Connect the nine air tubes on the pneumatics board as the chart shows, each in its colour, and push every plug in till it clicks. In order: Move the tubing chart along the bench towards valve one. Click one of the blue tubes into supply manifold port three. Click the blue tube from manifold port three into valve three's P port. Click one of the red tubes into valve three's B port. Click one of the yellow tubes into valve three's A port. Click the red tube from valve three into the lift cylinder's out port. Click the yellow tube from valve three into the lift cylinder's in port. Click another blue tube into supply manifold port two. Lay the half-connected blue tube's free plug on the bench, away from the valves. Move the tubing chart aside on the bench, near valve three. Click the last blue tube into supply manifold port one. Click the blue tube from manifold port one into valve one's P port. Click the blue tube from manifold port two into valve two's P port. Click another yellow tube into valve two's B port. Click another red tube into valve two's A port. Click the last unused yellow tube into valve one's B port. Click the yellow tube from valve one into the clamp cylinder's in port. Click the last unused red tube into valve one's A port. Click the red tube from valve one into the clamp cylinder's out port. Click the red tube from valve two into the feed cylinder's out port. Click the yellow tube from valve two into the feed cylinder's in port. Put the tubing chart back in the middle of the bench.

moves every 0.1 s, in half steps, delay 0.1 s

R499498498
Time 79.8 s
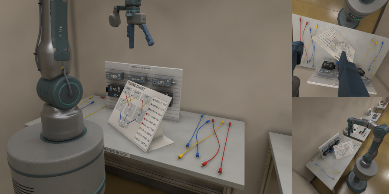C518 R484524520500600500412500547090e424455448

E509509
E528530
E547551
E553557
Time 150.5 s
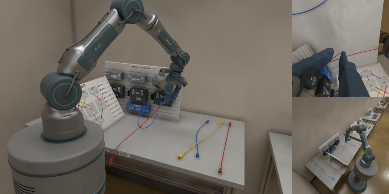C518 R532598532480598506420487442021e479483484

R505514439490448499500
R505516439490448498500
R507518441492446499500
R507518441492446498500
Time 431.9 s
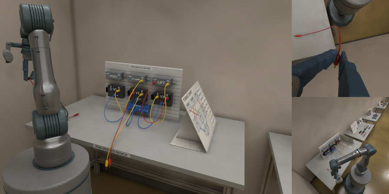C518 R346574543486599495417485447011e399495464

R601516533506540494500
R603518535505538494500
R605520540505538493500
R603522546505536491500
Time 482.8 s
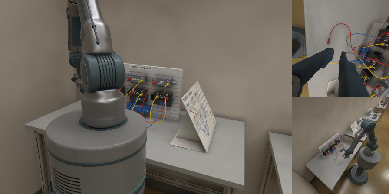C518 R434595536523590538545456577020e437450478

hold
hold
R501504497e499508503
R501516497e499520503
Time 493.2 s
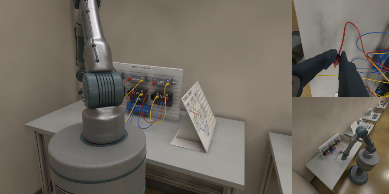C518 R437616539520595524561468573011e439469487

R487460488497548503500
R486460483497552503500
R483462483497554503500
R482466483496556502497
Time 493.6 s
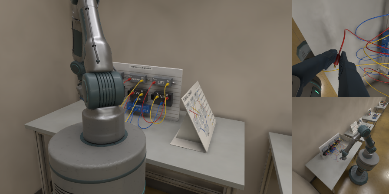C518 R434609537525596515582471549011e439467483

R480468483496556503497
R481468484499556504497
R479468486499556504497
R480470487499556504497
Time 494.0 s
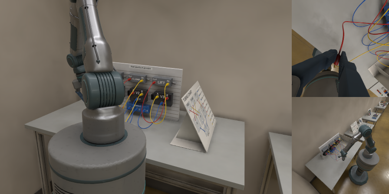C518 R429601533526597501596474505011e438465480

R478470489500556504497
R479470489500556504497
R478470492501554504497
R478468496499554504497
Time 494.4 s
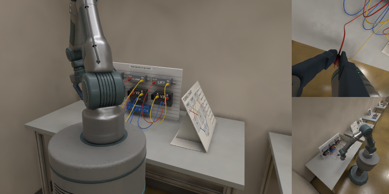C518 R424596532522597493592477469011e439464479

R480468497500556504497
R479470500502556504500
R481470501502556503497
R481470506503554503497
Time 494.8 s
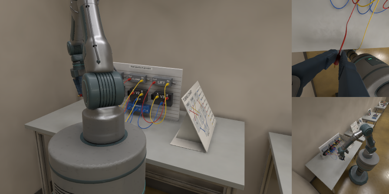C518 R419589532513598485568480429011e441463477

R483470509503554503497
R483470512503556502500
R486472515503556502497
R487472518504554502500
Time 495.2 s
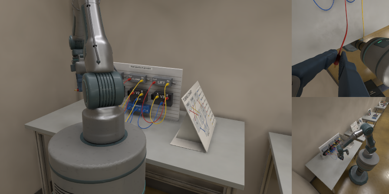C518 R415583535505599484533483407011e442462477

R488474521504554501500
R490476526506556501497
R494478530506556501500
R498478534504554500500
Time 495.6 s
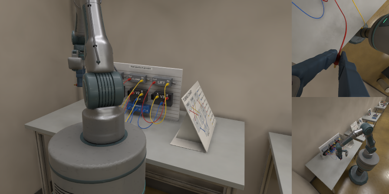C518 R413578541499599486496486401011e443462477

R499482536504554500500
R500484541504554499500
R503486543506554498500
R506488543506554498500
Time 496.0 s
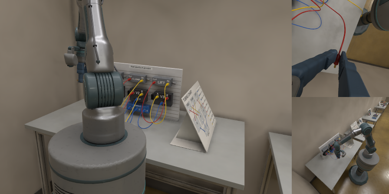C518 R413575550494599490456488411011e445463479

R508490546503554498500
R509492550503554498500
R512496553504554496500
R514498553504554496500
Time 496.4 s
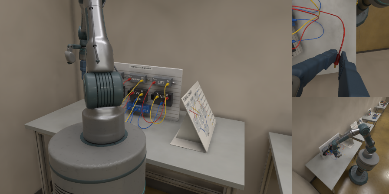C518 R415574562494600495420492440011e445466485

R517500555502554497500
R519502558502554497500
R521506560502552496500
R521508564504552495500
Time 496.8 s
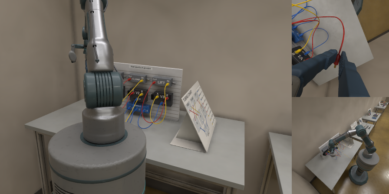C518 R418575576495600498403495477011e445472493

R524510567503552495500
R528510568502550496500
R530514573500548496500
R531518574500546496500
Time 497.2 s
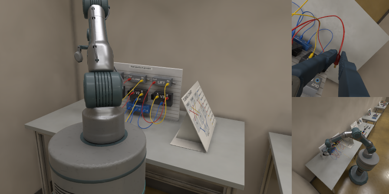C518 R423577589498600500401498511011e445479501

R529520568502542498500
R526516559501534498500
R523516547501520497500
R517518536502508499500
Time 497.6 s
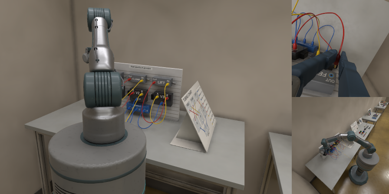C518 R430582606500600499408501540011e447495515

R510510517
hold
hold
hold
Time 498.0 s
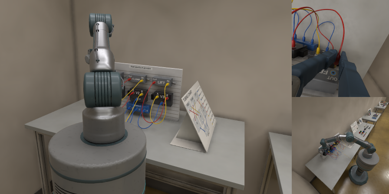C518 R431584608500600500409500541011e447498517

hold
hold
hold
R502496499
R505496506502498499497
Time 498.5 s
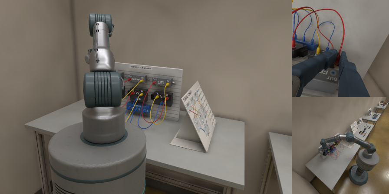C518 R431584608500600500409500541011e447498517

R509496516
R509496516
R507496510
R504496505
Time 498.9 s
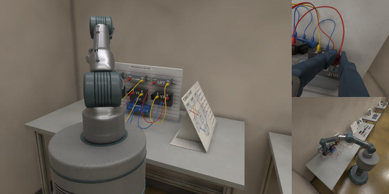C518 R433584612500600500408500540011e448502519

R503496503
R505498502500500500497
R503496503500500500497
R503496501502500499497
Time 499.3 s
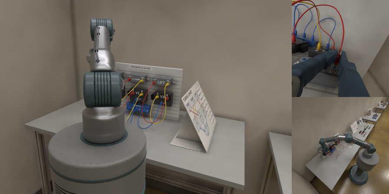C518 R433584613500600500408500540011e448503520

hold
R501498497501500502497
hold
R501498497500500500497
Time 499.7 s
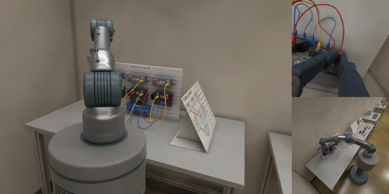C518 R433584613500600500409500540011e448504520

hold
hold
R502498499
R503498503
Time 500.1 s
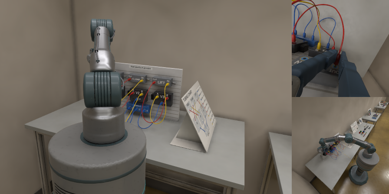C518 R433584614500600500409500540011e448504521

R504498505
R505498506
hold
R503498501
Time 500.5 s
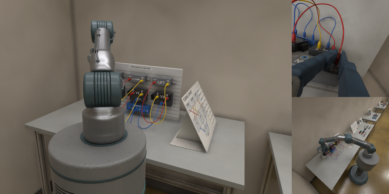C518 R434584615500600500409500541011e448506522

hold
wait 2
R501498497
hold
R501496497500500500500
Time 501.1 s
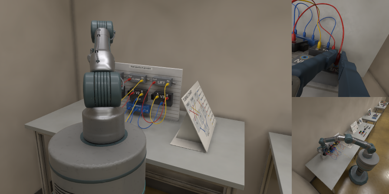C518 R434584615500600500409500541011e448506522

hold
hold
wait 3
R500496496502500499507
hold
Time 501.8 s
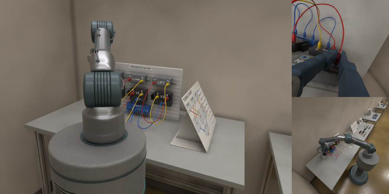C518 R434584615501600500409500541011e448505521

hold
hold
R501498497
R499506498507500497500
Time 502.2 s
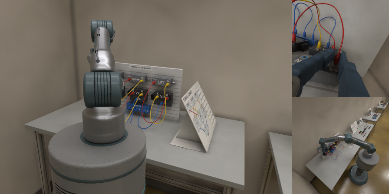C518 R434583615501600501409501541018e448505521

R498512496513500494500
R497508493515500495500
R499506494512500497500
R502502495507500497500
